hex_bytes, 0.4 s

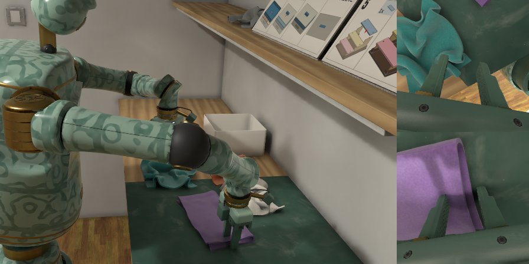R 123 674 1007, -4 99 10, 36 11 -93, 39. L -74 551 1294, 0 100 1, -62 1 -79, 40. Base. Camera 693, 2 35 94, 100 -5 0

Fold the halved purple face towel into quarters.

80180583F800800800A4E800800800800800800A39800800800
